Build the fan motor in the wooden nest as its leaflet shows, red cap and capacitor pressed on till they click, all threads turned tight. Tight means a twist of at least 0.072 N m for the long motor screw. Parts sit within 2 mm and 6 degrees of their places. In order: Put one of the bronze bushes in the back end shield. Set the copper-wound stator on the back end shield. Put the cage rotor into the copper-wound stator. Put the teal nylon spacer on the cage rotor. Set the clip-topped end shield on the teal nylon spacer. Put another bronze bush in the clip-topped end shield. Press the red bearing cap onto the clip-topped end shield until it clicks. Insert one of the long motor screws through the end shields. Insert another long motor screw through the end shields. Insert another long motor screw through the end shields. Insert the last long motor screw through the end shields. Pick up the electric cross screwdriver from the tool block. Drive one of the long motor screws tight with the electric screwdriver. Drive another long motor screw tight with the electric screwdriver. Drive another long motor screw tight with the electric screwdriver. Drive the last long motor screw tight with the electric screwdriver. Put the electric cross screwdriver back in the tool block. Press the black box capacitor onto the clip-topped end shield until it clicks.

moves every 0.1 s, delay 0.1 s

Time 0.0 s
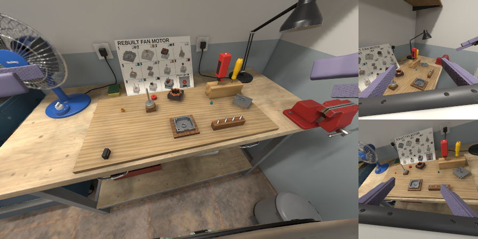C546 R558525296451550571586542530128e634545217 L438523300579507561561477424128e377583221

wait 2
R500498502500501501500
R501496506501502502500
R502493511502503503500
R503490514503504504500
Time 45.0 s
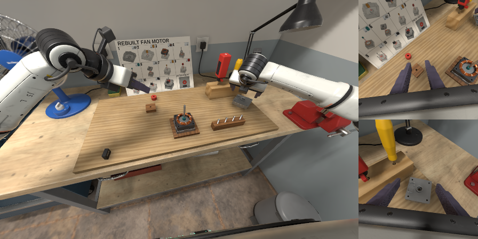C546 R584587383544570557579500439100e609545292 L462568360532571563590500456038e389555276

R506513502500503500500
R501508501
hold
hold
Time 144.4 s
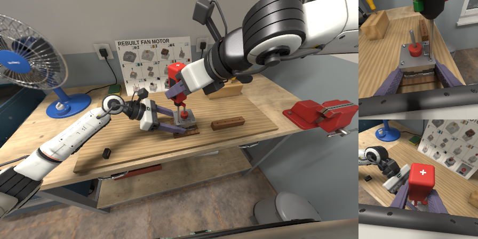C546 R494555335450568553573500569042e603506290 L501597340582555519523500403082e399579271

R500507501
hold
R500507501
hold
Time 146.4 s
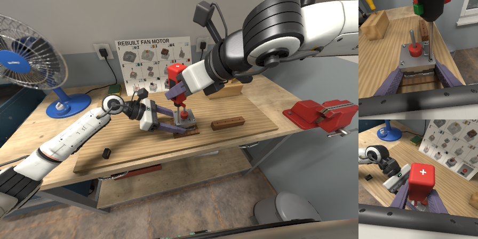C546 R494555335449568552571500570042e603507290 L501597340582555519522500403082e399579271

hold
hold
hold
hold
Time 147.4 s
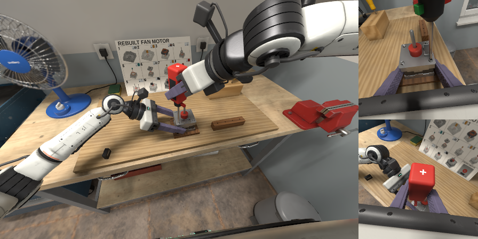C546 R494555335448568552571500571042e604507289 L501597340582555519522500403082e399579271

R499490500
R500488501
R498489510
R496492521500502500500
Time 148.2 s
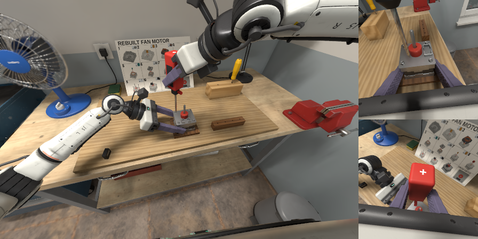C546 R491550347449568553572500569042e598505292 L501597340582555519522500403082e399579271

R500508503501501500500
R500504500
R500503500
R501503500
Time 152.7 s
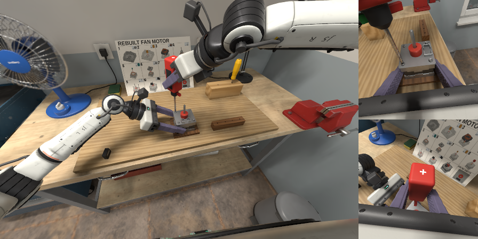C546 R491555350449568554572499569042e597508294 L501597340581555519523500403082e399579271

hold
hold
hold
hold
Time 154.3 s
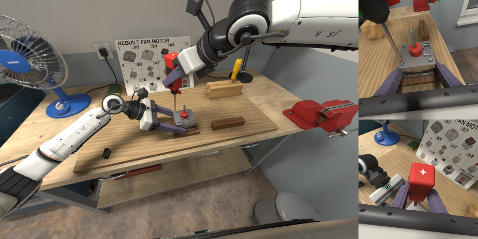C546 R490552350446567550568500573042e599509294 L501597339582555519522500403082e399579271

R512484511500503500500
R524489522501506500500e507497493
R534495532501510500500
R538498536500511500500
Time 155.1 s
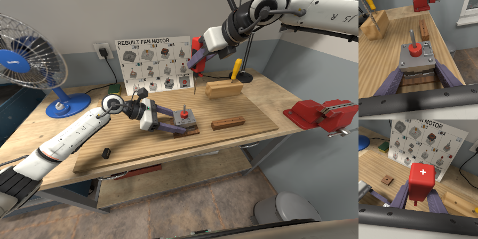C546 R515547374460567562584500554042e604510290 L501597340582555519523500403082e399579271

R539499536500512500500
R539498536501512500500
R539499536501511500500
R539498536501511500500
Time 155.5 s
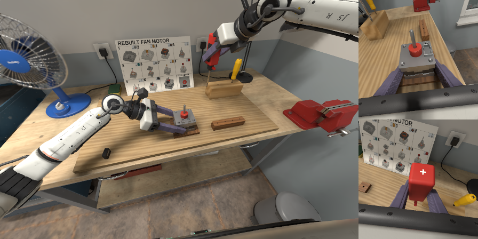C546 R533547390471567568592500539042e605511290 L501597340582555519523500403082e399579271

R538499534501511499500
R532502529501509499500
R525506523501507500500
R515509514e497501503
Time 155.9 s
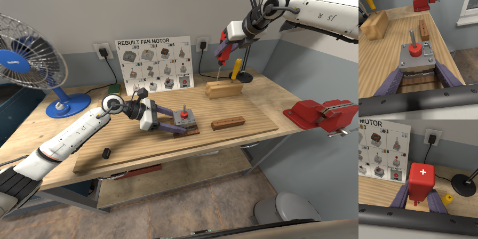C546 R549548404481567572597500525042e602513293 L501597339582555519523500403082e399579271

R505510505500502500500
R500509500
R499508499
R500507500
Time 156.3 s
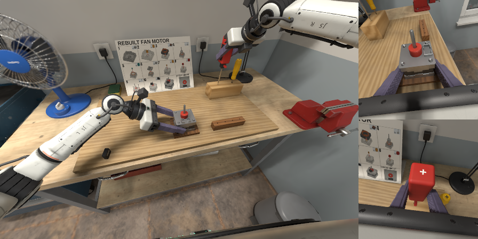C546 R551553407484567572597500522042e602514294 L501597340582555519523500403082e399579271

R500507500
hold
R500500499
hold
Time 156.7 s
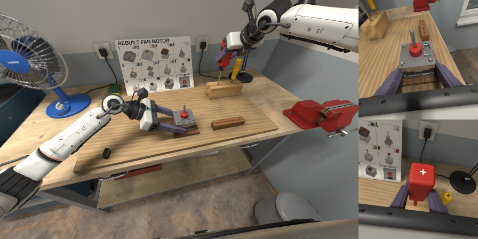C546 R551555407484567572597500522042e602515294 L501597340582555519523500403082e399579271

hold
R500510500
R500521500
R499528500
R500526499
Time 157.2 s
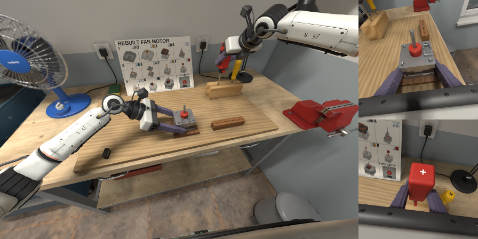C546 R551560407484567572597499522042e602517295 L501597340582555519523500403082e399579271

R499520499
R499512499
R499505499
hold
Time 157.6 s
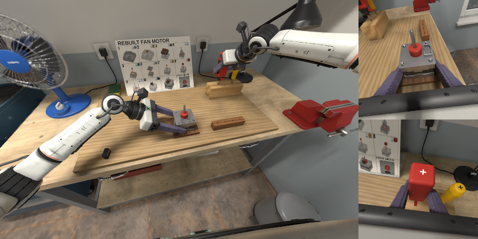C546 R551569407484567572597499522042e603520295 L501597340582555519523500403082e399579271

hold
R499500500500500500524 L500500500500499500520
hold
hold
hold
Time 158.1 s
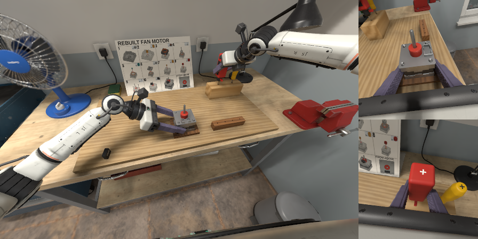C546 R551570407484567573597499522054e603521295 L501597340581555519523500403092e399579271

L500500500500500500500
hold
R501500498 L499499499
R503496490 L493493498
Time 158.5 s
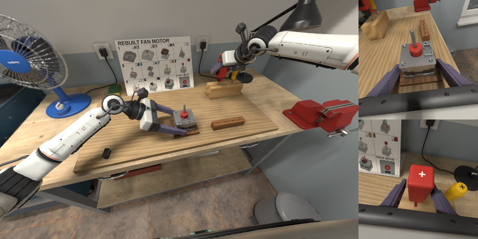C546 R551570407484567572597499522066e603521295 L501597340581555519523500403102e399579271

R505491481 L485485496
R507489474 L480479495
R507488472 L479478495
R505491478e515495484 L484483496
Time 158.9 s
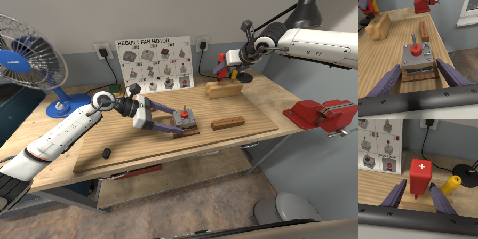C546 R553566398484567573597499522066e611519288 L494590338581555520523500403102e393575269

R503494485e508494490 L490489497
R502498493e504498495 L495495499
hold
hold
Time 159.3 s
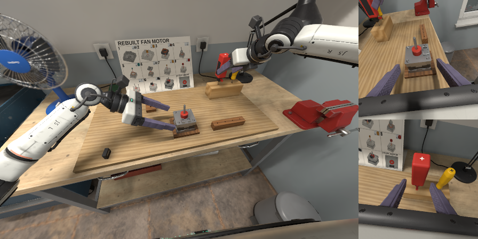C546 R555564392484567573597499522066e614518285 L491586337581555519523500403102e391574268

hold
R488501493500496500487 L490497503499497501500
R476503485500493500500 L478493507499493502500
R465505477500489500500 L466489510499489503500
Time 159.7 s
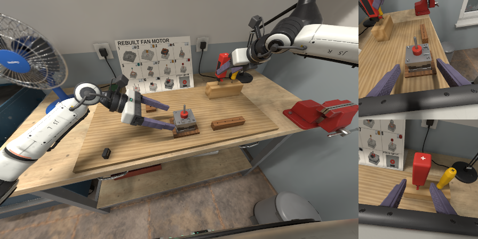C546 R553564391482567572597499525066e613518285 L489585338581555521525499403102e390573268

R457506471500486500500 L459486512498486503500
R453507469499485500500e497496502 L454485513497485504500
R452507468499485499500 L453484513497484505500
R452507468499485499500 L453484514497484505500
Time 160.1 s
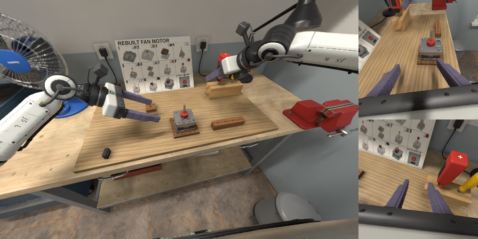C546 R532567378467567566589499545053e612518286 L469579344571561536547498412102e380565261

R452508468499485500500 L453485514497485504500
R453507468499484500500 L453485513497485504500
R453507467499484500500e487496510 L454486512497485504500
R453507467499485500500 L460487511498486504500
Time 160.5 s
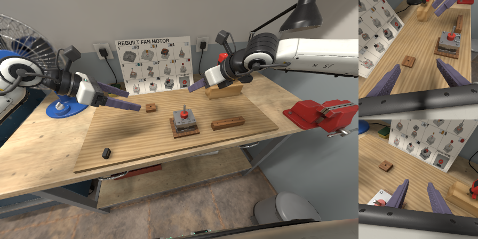C546 R513570365455568558578499563053e609518290 L450573349558566547564498423102e376559258

R453507467500485500500 L467489509499489504500
R453507468500485500500 L477493506499492503500
R453507467499484500500e476498515 L485496504499495501500
R454507467499484500500e474495514 L493498502
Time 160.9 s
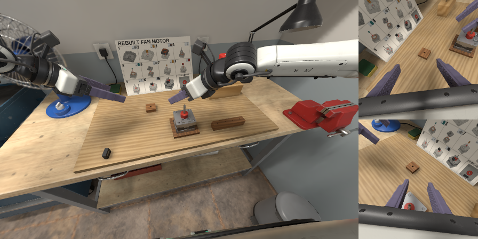C546 R492573350444569546562498579053e601517296 L436568353546570554576500435102e373555257

R454507467499485500500e472499515
R454507467500485500500e469502515
R454508467500485499500 L500500500
R454507467499485500500
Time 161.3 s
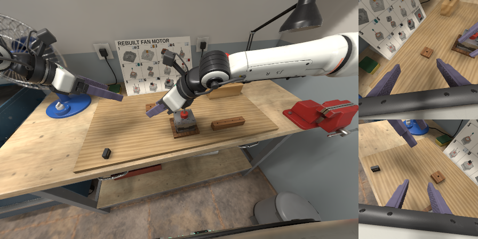C546 R472576336435570531541499591053e588516302 L434567353545570555578500437102e373554257

R454506466499485500500
R455507466500485500500e462505510
R455507466500485500500e461506508
R456508467499485500500e460511507
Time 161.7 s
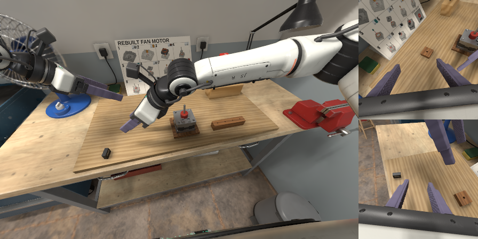C546 R451579321431571514519499598053e572518308 L434567353545570555578500437102e373554256

R459510469499485500500e461515505
R468518476500489500500
R478525484500493500500
R489523492500496501500
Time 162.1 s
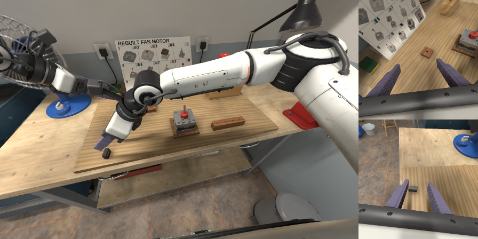C546 R433585308430571499499500600053e555524310 L434568353545570555578500437102e373554256

R497517497
R500509499
R500502500500500500500
hold
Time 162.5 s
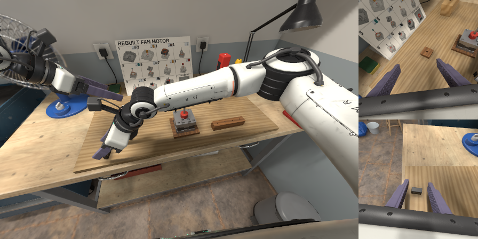C546 R430593305429571496495500600053e551529311 L434567353545570555577500437102e373554256

hold
R499507500
R498515499500501500500
R499516499
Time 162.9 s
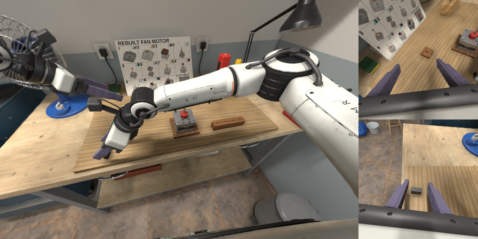C546 R430594305429571496495500600053e551530311 L434567353545570555577500437102e373554256

R500511500
R500506500
hold
hold
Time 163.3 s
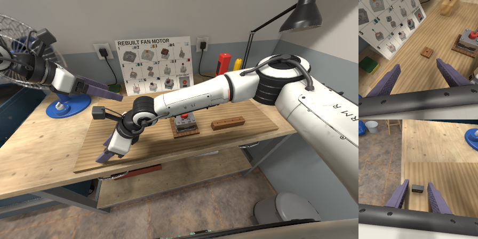C546 R430599305429571497496500600053e550532311 L434567353545570555577500437102e373554256

hold
R500499500500500500460
R500499500500500500460
R500500500500500500460
hold
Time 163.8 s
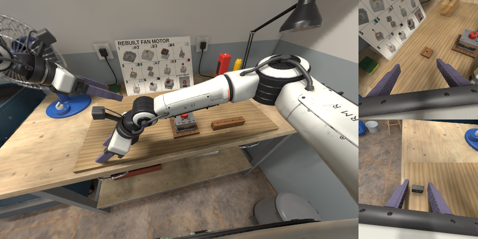C546 R430599305429571497496500600043e550532311 L434567353545570555577500437102e373554256

R501500500500500500468
hold
R501494501500501500500
R504484503500502500500
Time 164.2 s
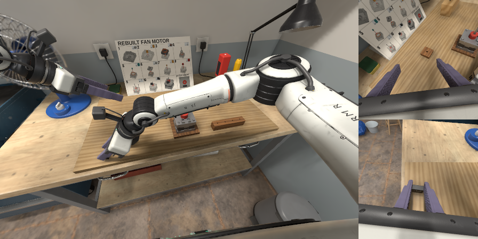C546 R430599305429571497496500600031e550532311 L434567353545570555577500437102e373554256

R512479506500507500500
R522482510500513500500
R529487513500516500500
R532491514500518499500e525487498
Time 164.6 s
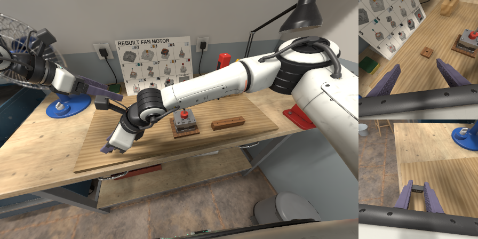C546 R439590309430571510513500599031e559523310 L434567353545570555577500437102e373554256

R532492515500518500500e523490497
R532491515500518500500
R533491515499519500500
R533491515499519500500
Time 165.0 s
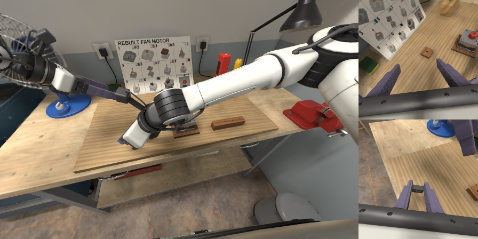C546 R452586315434571526537500593031e567520309 L434567353545570555577500437102e373554256

R533492514500518499500
R533492514500518499500e514491495
R533492514500518500500
R534492514500518500500
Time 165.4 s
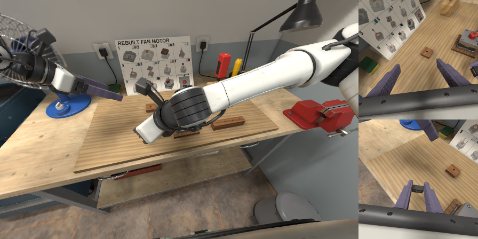C546 R468582322445571545564500577031e577518307 L434567353545570555577500437102e373554256

R534491514500519499500
R534491514500519499500e509491495
R534492513500518499500e510491495
R535492513500518500500e510492494
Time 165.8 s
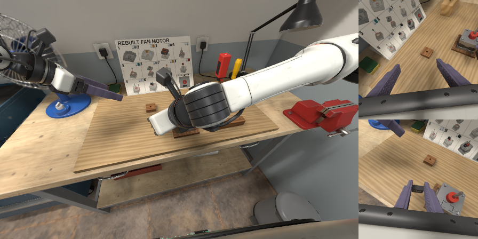C546 R482578328459571557581500559031e581516305 L434567353545570555577500437102e373554256

R535492513500518500500e509492494
R534492513500518499500
R532494512500517499500
R528498510500515500500
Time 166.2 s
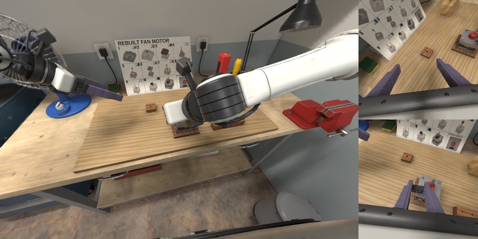C546 R497575333475571566594500534031e586513302 L434567353545570555577500437102e373554256

R520504507500511500500
R510510503
R503510501500502499500
R501505500
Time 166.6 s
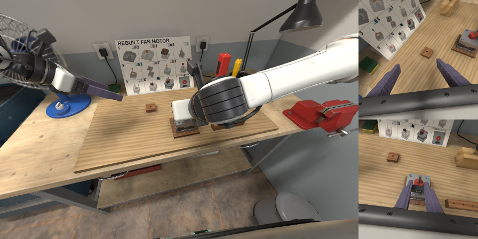C546 R505577336484571569598500522031e588514302 L434567353545570555577500437102e373554256

hold
hold
R500502501498500499500
R500504501496500497500
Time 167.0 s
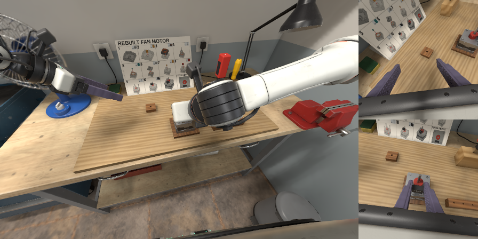C546 R505578336486572568598499521031e587515303 L434567353545570555577500437102e373554256

R500504501494500496500e494494500
R500504500494500496500
R500503500495500497500
R500502500497500498500
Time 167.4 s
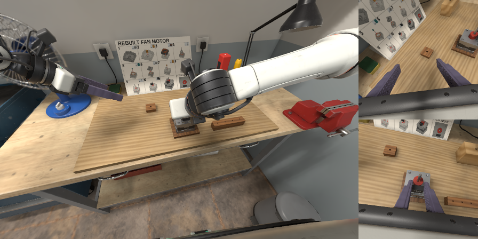C546 R505580336490577563598496521031e585513303 L434567353545570555577500437102e373554256

R500502500
R499502500
R498502501
R497501502
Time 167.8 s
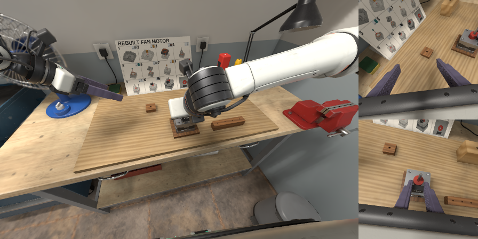C546 R505581336491579561598495521031e584513303 L434567353545570555577500437102e373554256

R497502502501500501500
R498502501503500502500
R499502500504500503500
R500502500505500504500
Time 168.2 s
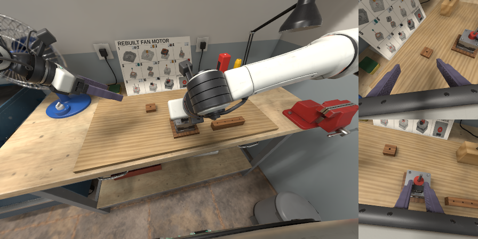C546 R504581336490577564598496521031e584514304 L434567353545570555577500437102e373554257

R500503500505500505500
R501503499505499504500
hold
R500502500500500501500
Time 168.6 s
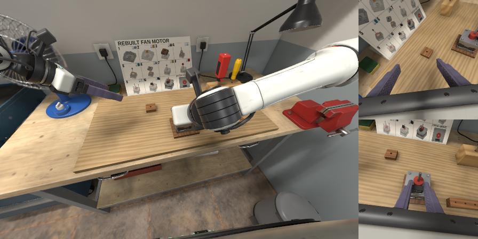C546 R505581336485570569598499522031e586516303 L434567353545570555577500437102e373554256

hold
hold
R500506500
R500509500
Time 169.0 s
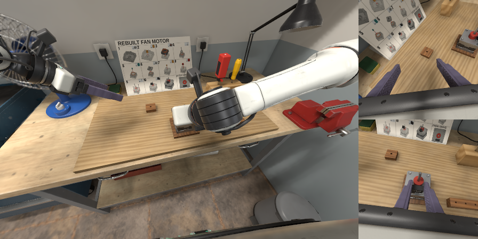C546 R505581336485570569598500521031e587516303 L434567353545570555577500437102e373554257

R500511500
R500512500
R500512500
hold
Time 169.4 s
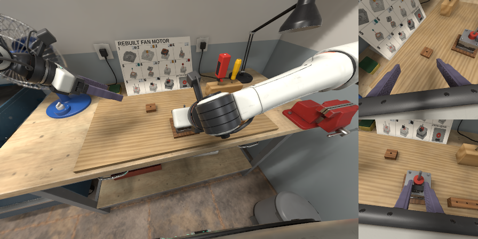C546 R505583336485570570598500521031e586518304 L434567353545570555577500437102e373554257

hold
R500505500
R500501500
R500499500
hold
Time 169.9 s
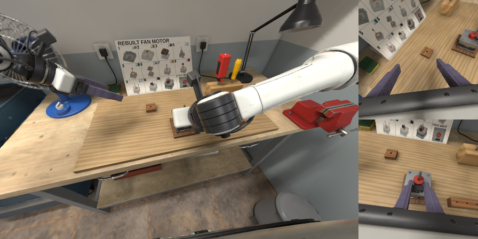C546 R505582336485570569598500521031e586517303 L434568353545570555577500437102e373554256

hold
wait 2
R500499500500500500513
hold
hold
